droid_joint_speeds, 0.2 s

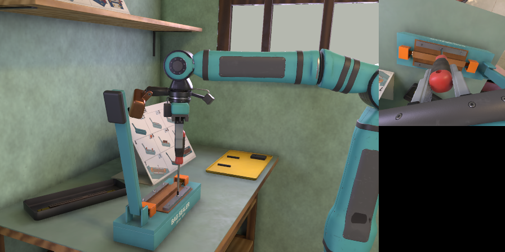R joints -30 -13 104 0 89 -13, 463 235 1041, 0 -1 -100, -68 73 -1, 31. Camera -184 1004 1305, 61 -77 -21, -78 -63 3

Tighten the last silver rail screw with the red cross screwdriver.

[0.01, 0.02, -0.01, 0.01, 0.01, 1.95, 0.80]
